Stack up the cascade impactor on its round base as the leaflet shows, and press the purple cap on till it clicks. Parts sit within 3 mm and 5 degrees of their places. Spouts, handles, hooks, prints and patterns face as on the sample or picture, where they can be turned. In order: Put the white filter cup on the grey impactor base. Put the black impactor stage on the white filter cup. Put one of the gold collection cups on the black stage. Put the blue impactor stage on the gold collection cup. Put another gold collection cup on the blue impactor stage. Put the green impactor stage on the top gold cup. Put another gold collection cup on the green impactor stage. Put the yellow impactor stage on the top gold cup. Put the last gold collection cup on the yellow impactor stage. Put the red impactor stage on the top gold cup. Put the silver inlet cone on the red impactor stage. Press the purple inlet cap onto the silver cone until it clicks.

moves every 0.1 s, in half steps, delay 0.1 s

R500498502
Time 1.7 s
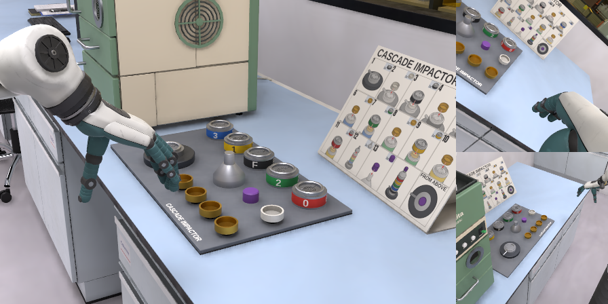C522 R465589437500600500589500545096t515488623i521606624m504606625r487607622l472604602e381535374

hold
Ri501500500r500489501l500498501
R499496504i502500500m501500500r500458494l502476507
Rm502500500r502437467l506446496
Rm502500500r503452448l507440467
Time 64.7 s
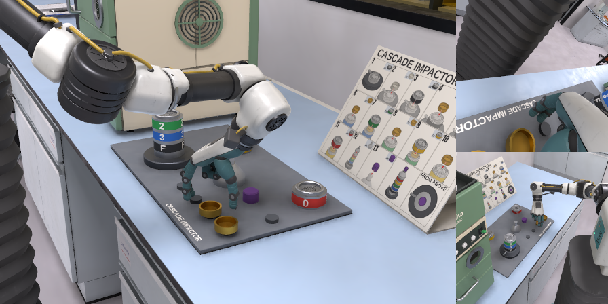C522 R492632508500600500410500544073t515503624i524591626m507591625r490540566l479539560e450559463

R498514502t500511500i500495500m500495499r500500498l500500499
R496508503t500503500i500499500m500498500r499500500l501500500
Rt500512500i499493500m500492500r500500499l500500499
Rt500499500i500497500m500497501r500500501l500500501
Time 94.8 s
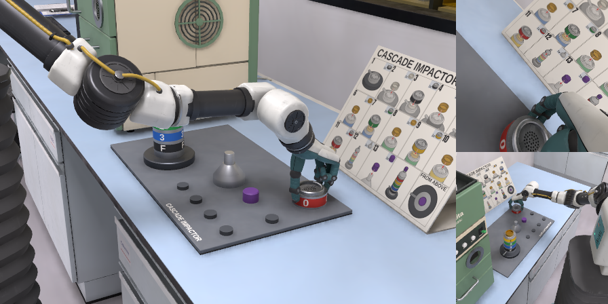C522 R542634524500600500575500566065t515508625i524587625m506588625r490540563l479540557e451568480

R474454524r500500497l500500498
R460444541r500500497l500500498
R448434553
R438432558t501527497r500501497l500501498
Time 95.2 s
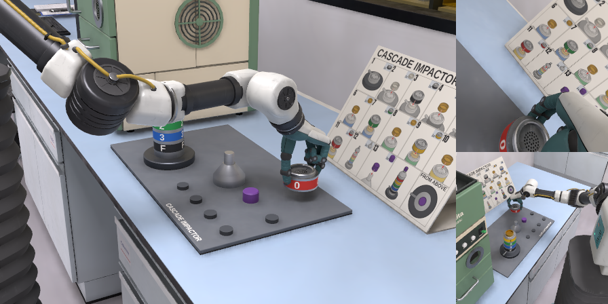C522 R535623531501600499575500566064t515508624i524587625m506587625r490540560l479540554e449568473

R435434559
R431436560
R429436560r499501499l500501498
R426440558
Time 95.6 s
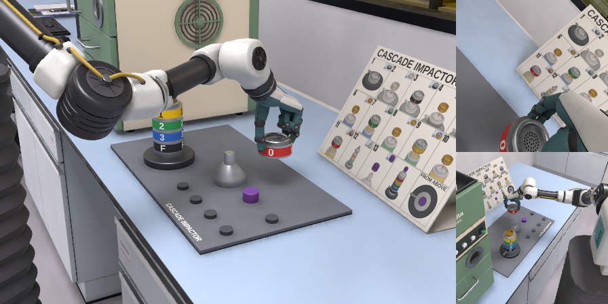C522 R521610543501600499575500566064t515507624i524586625m506587625r490541557l478541552e447568470

R424444557500498502500
R422446557r500501499
R418448558
R418452556
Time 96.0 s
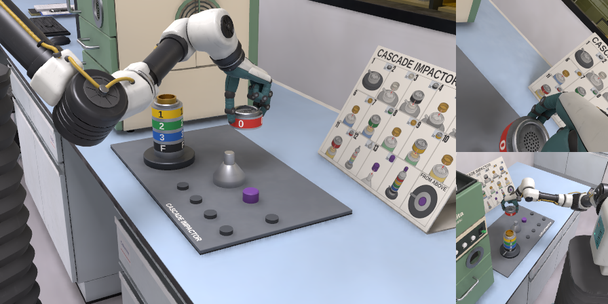C522 R506600555500600499575500566064t515507624i524586625m506587625r490542556l478542551e443574475

R415454554
R412458555
R409462553
R407468551
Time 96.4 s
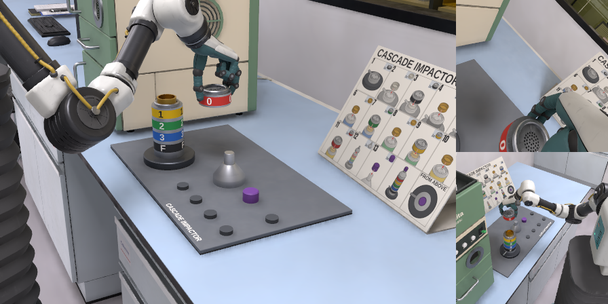C522 R488592566500600500575500566064t515507624i524586625m506587625r490542556l478542551e433586493

R405476550
R406488543
R415500536
R435512525
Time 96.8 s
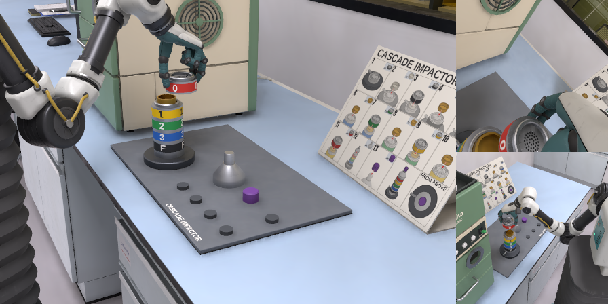C522 R469589575500600500575500566064t515507624i524586625m506587625r490542556l478542551e411593515

R461518512
R483516505
R494508501
hold
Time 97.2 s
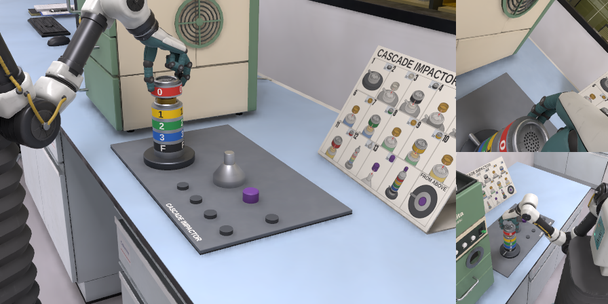C522 R464593576500600499575500566064t515507624i524586625m506587625r490542556l478542551e403595518

hold
hold
hold
hold
R500496500
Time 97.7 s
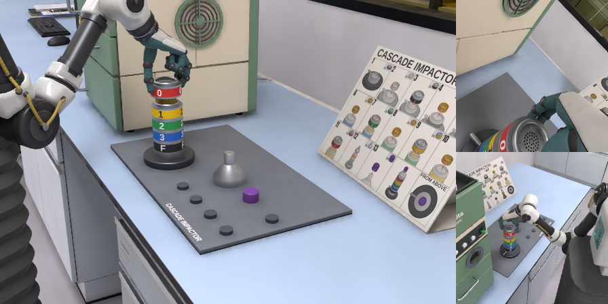C522 R464593577500600499575500566064t515507624i524586625m506587625r490542556l478542551e402595519

R500498502
hold
R496496501
hold
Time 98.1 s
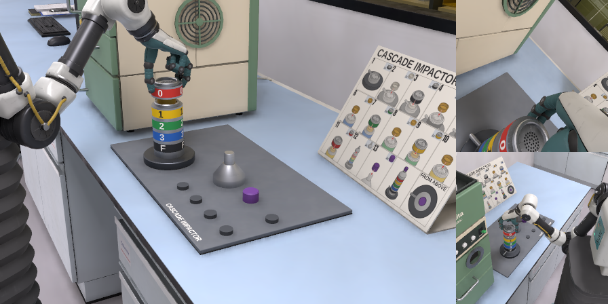C522 R465593577500600499575500566064t515507624i524586625m506587625r490542556l478542551e403595519

hold
R498500500502500500500
R498504500
R498508498
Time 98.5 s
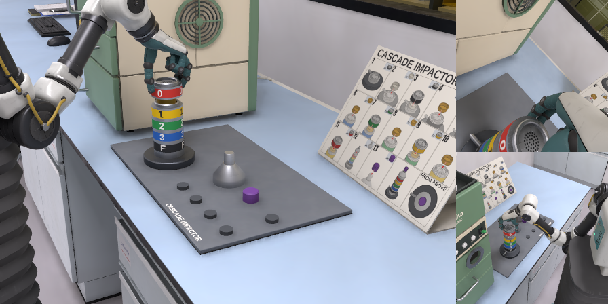C522 R465594577500600500575500567064t515507624i524586625m506587625r490542556l478542551e403595518

R496508499
R496508501
R498508500
R498508500
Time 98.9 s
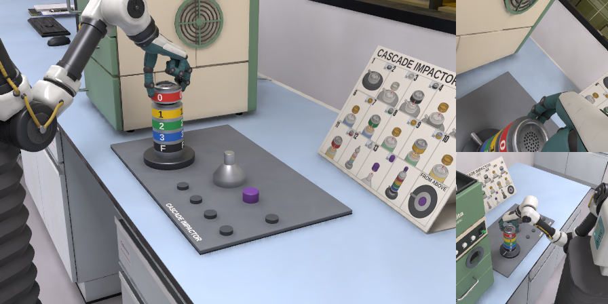C522 R465596577500600500575500566064t515507624i524586625m506587625r490542556l478542551e402595516

R498506500
R498506500
R498506500
hold
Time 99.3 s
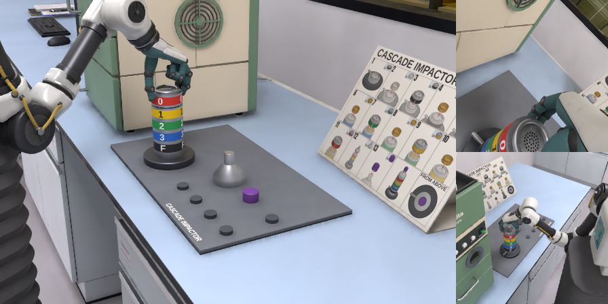C522 R465599577500600500575500566064t515507624i524586625m506587625r490542556l478542551e401596515

R496500501
hold
hold
Rt502522498i499489500m500489498r500501500
Rt501508500i500496500m500496500
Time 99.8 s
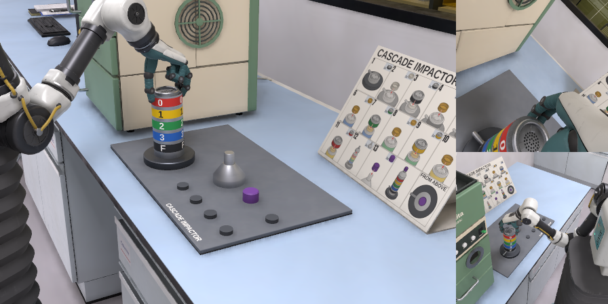C522 R465599577500600500575500566066t515506624i524587625m506587625r490543556l478542551e401596515

Rt500499500i500501500m500501500r500499500
Rt500497500i500503500m500503500r500499500
Rt500496500i500505500m500505500
Rt500490500i500510500m500510500r500499502l500499501
Rt500492500i500507500m500506500r500499506l501498505
Rt500496500i500503500r500500505l500499504
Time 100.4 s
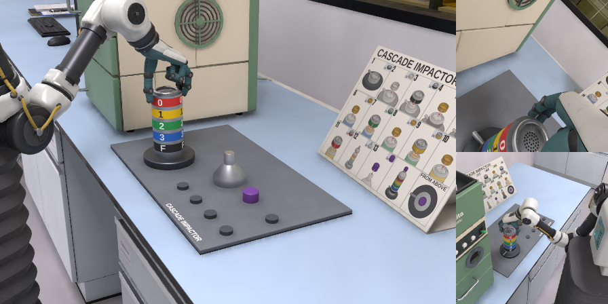C522 R464599577500600500575500566083t515498625i524596625m506596626r490541558l478541552e401596515

R498496500r500500503l501498504
R498484500t500501500r500500502l501498503
R498470500r500500502l501499503
R502462498r500500502
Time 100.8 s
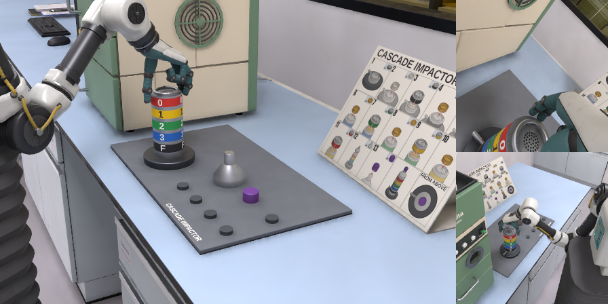C522 R464597577500600500575500566085t515497624i524597625m506597625r490541563l479538557e402595516

R507460493r500500502
R525470478r500500502l500500501
R547482462
R566504445r500499501
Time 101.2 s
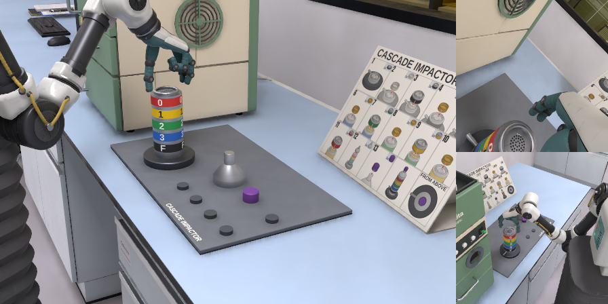C522 R468591574500600500575500566085t515497624i524597625m506597625r490541565l479539559e412594511

R575520437
R575538437
R571548440
R568558443
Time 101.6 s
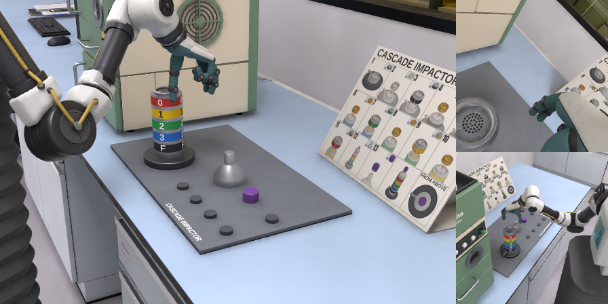C522 R484597561500600500575500567085t515497624i524597625m506597625r490540566l479538559e432585480

R564564447
R557570452
R548568460
R534554472
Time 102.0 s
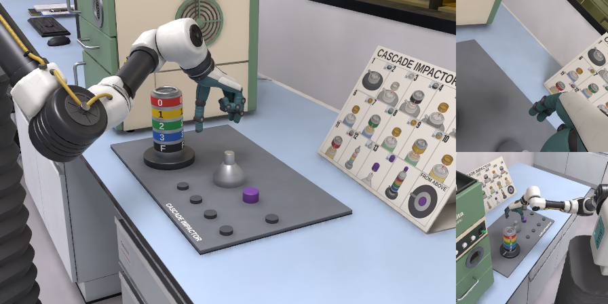C522 R497611550500600500575500567085t515497624i524597625m506596625r490540566l479538559e437576466

R520536485
R506518497
hold
R498498502
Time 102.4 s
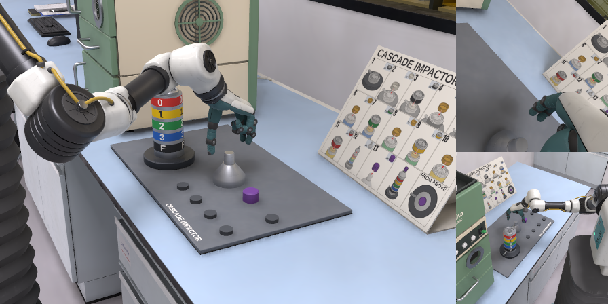C522 R501618547500600500575500566085t515497624i524597625m506596625r490540566l479538559e436576465

hold
Rt500505500i500495500m500495500
R498510500t500512500i500488500m500488500
R498524500498502498500t500511500i500488500m500488500
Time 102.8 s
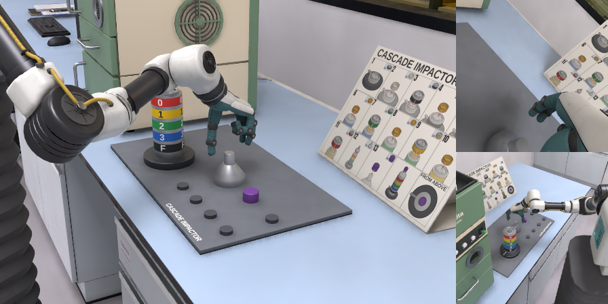C522 R501619547500600500575500566073t515503625i524591626m506591625r490540566l479538559e436577466

R496528503t500511500i500489500m500488500
R496524503t500510500i500488500m500488500
R498514500500500500500t500510500i500495500m500495500
Rt500502500i500495500m500496500
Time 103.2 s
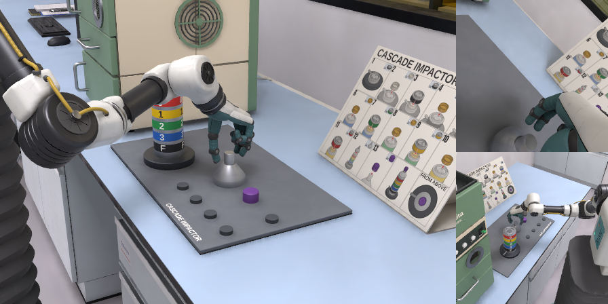C522 R501624547501600499575500566045t515516625i524577626m506576625r490540566l479538559e432580468

Rt500503500
Rt500503499i499496499m500496499l500501500
Rt500504500i500495500m500495500
Rt500504500i500495500m500495500
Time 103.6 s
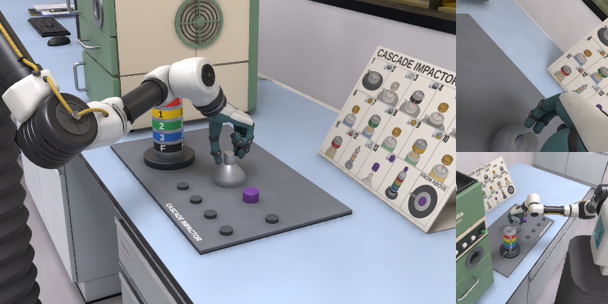C522 R501624547500600500575500566038t515520624i524572625m506572625r490540566l479539559e433580468

Rt500504500i500496500m500496500l500500501
Rt500504500i500495500m500495500
Rt500504500i500495500m500495500
Rt500504500i500495500m500495500
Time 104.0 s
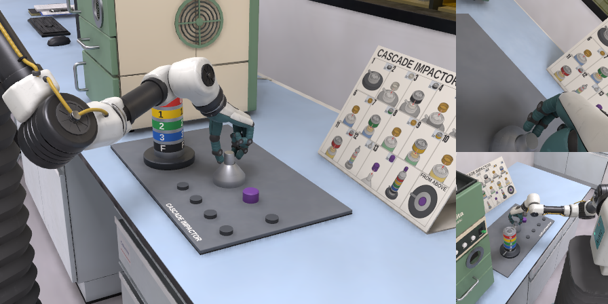C522 R501624547500600500575500566027t515525624i524566625m506566625r490540566l478539560e433580468

Rt500504500i500495500m500495500
Rt500504500i500495500m500495500
Rt500504500i500495500m500495500
Rt500501500i500499500m500499500
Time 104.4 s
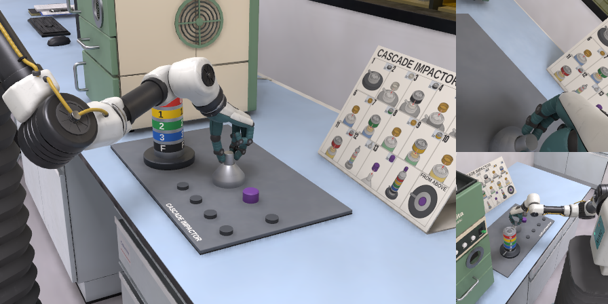C522 R501624547500600500575500566018t515528625i524561626m506561626r490540566l478539560e433580468

Rt501510497i499496498m500496498r500500499l501500499
Rt502520494i498491497m500492496r500500497l501500497
R498496502t502526490i498488495m499488494
R498486502t502524491r500500497l501500497
R499470506502498502500t502524491i498487495m500488494r500500497
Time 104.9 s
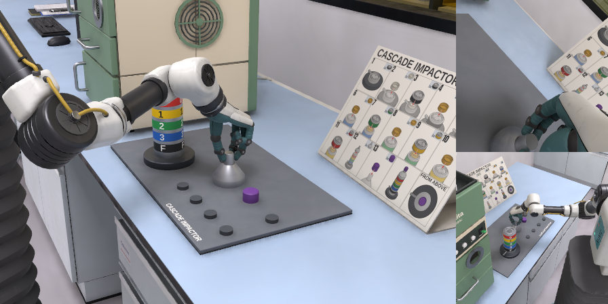C522 R501624547500600500575500566014t515531624i524560625m505560625r490540563l479539557e433580468

R499444518502492502500r500500497l500500498
R499420533500486500500r500500497l500500498
R495404545500480498500
R490398554500476500500r500501497l500501498
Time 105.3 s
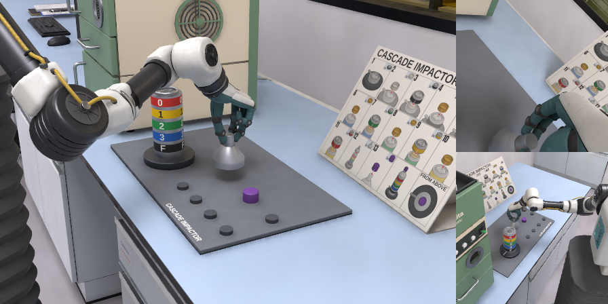C522 R501610553500600500569500572014t515531624i525560625m507560625r490540559l479539554e439576470

R483398559500474500500
R479402560500472500500
R469402562500468500500r499501499l500501498
R461406561500466500500
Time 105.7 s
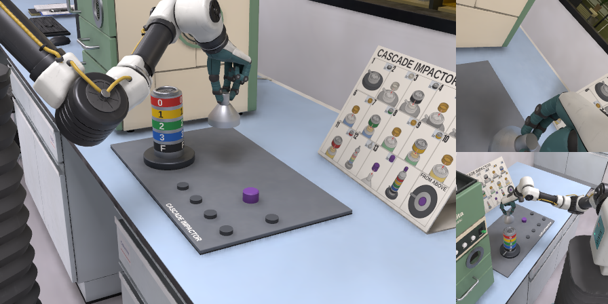C522 R497590565500600500553500585014t515531624i525560625m507560625r490541557l479541552e445575483

R446414557500468500500
R434422553500470500500r500502499l500501499
R418444544500472500500
R408466531500474500500
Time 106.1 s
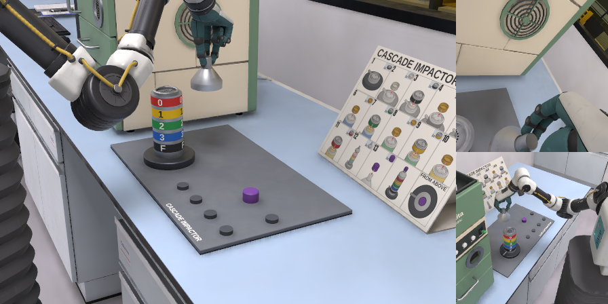C522 R484575576500600500533500594014t515531624i525560625m507560625r490543556l478542551e444577500

R405490515500478502500
R411508502500482502500
R432520495500488500500
R459520494500494500500
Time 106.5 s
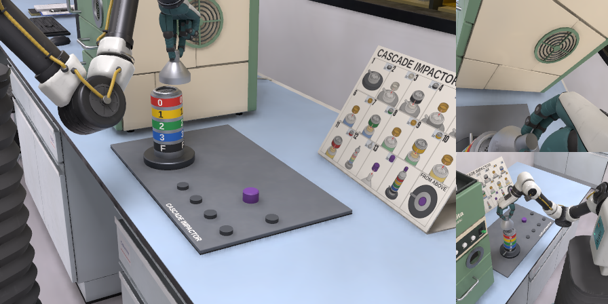C522 R467577577500600500521500598014t515531624i525560625m507560625r490543556l478542550e436584504

R481512497
Rt503524491
hold
hold
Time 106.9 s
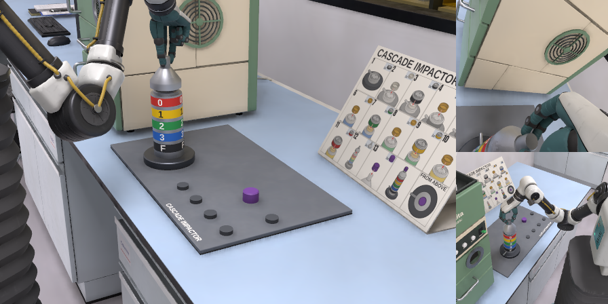C522 R465579577500600500520500598014t515531624i525560625m507560625r490543556l478542550e433585503

R498498500
R498502500498498500500
R498506500
R498508500500500500500
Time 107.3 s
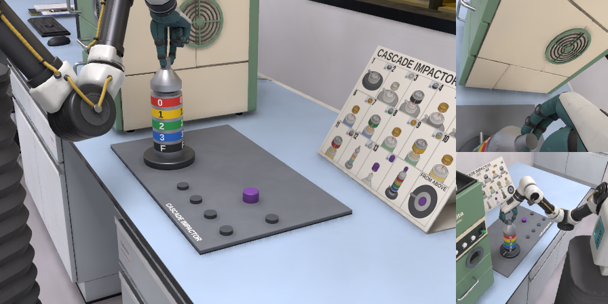C522 R465580577500600499519501598014t515531624i525560625m507560625r490543556l478542550e433585503

R498508500
R498508500
R498506500
hold
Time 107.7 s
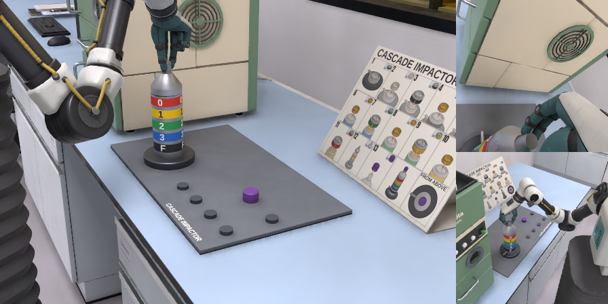C522 R465582577500600500519500598014t515531624i525560625m507560625r490543556l478542550e432586502

hold
R498500502t503520494i497490497m499490496
Rt501508498i499496499m500496499
Rt500499500i500501500m500501500
R498500500t500497500i501503500m500503500
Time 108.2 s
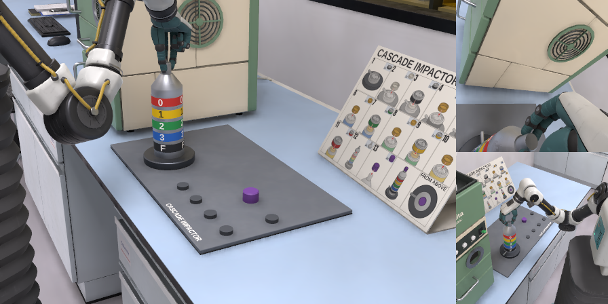C522 R465582577500600500519500598016t516530624i524560625m507561625r490543556l478542550e432586502

Rt500496500i500505500m500505500
Rt500485500i500516500m500517500r500500503l500499501
Ri499517500m500516500r500499504l501498505
Rt500491500i499511500r500498507l500498504
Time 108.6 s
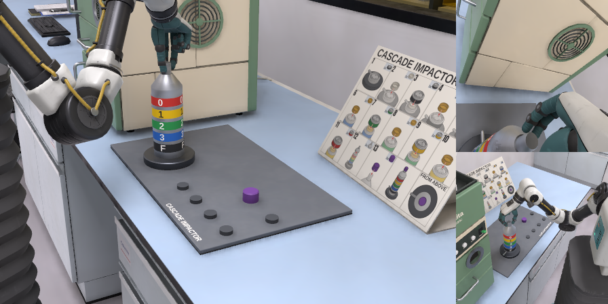C522 R465583577500600500520500598038t516520624i525572625m507573625r490543558l478541551e432586502

Rr500499504l501499505
Rr500500503l500499504
R496494501r500500502l501499504
R496482501r500500502l500500502
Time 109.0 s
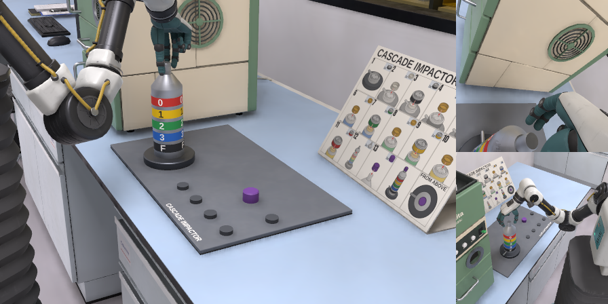C522 R465582577500600500520500598050t515514624i524579625m507579625r490541563l478539558e432586502

R498470500500500498500
R504462499r500499501l500500501
R514464498
R538484494r500499501
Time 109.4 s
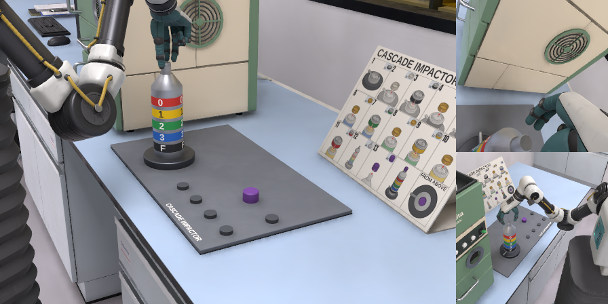C522 R466577577501600500519500598050t515514624i524579625m507580625r490541565l478539559e436583503

R561510486
R579534473
R585548464
R582558456
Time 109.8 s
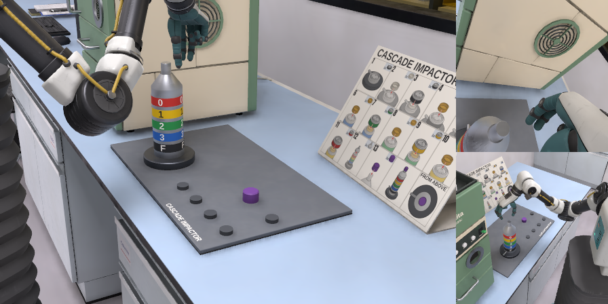C522 R480581573500600499519501598050t515514624i524579625m507580625r490540566l478539560e446575488

R576562453
R568566447
R564568441
R558570434
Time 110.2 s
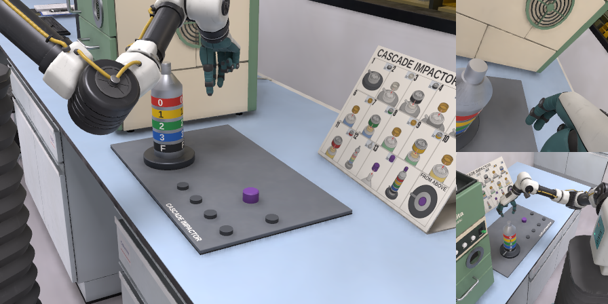C522 R496594562500600500519500598050t515514624i524579625m507580625r490540566l478539560e450566473

R552570431
R545570426
R538570423
R532570420
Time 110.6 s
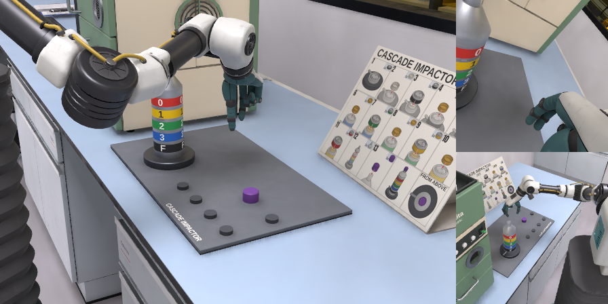C522 R506609548500600500519500598050t515514624i524579625m507580625r490540566l478539560e451559463

R526570419
R518564422
R511558427
R506546446
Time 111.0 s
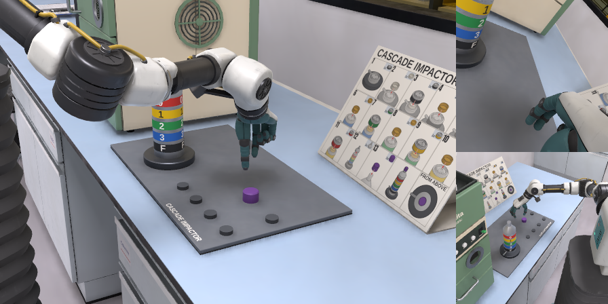C522 R512624531500600500520500598050t515514624i524579625m507580625r490540566l478539560e450554456

R499530468
R496514486
R497502496
hold
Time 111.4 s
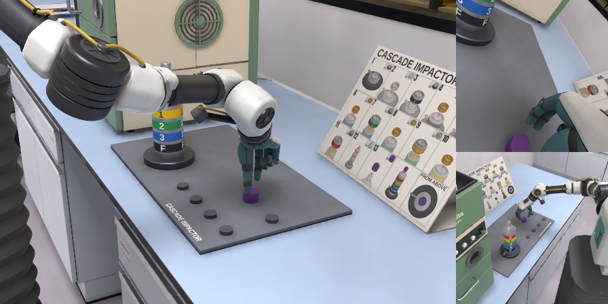C522 R512630525500600500519500598050t515514624i524579625m507580625r490540566l478539560e449555455

hold
R498510502
R498522502
R497524505500500502500
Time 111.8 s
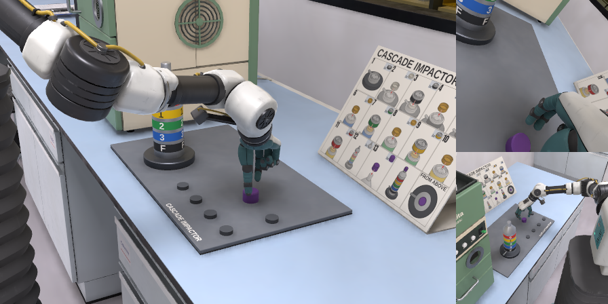C522 R512632525500600500520500598050t515514624i524579625m507580625r490540566l478539560e448558457

R496518503
R498508502
R498502500
hold
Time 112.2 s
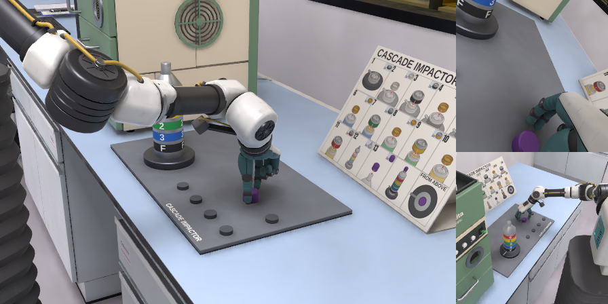C522 R512635525500600500519500598050t515514624i524579625m507580625r490540566l478539560e447561459

hold
Rt500506500i500494500m500494500
Rt500512500i500488500m500488500
Rt499512500i500488500m500488500
Rt500511500i500487500m500488500
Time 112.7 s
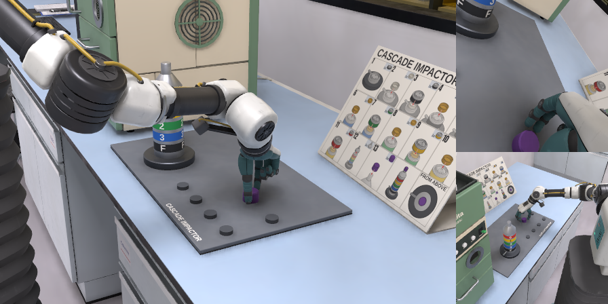C522 R512635525500600500519500598034t515522624i524570626m507571625r490540566l478539560e447561459

Rt500501500i500499500m499500500
Rt501513496i499495498m499495497r500500499l500500499
Rt503528490i498489496m499489495r500500497l501500497
Rt504537485i497482494m499483493
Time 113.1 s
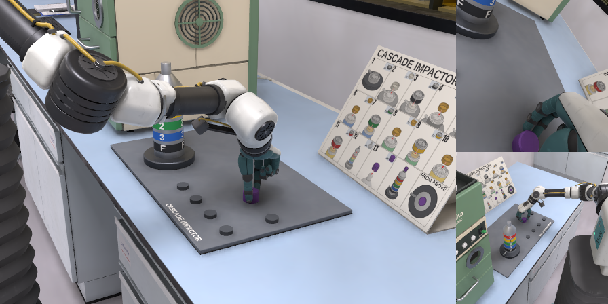C522 R512635525500600500519500598027t515525624i524567626m506568625r490540565l478539559e447561459

R498494502t504534486i497481494r500500497l501501497
R499484504t504535486i497479493m500481492r500500497l501501497
R497470509500500498500r500500497
R496450523t504535485r500500497l500500498
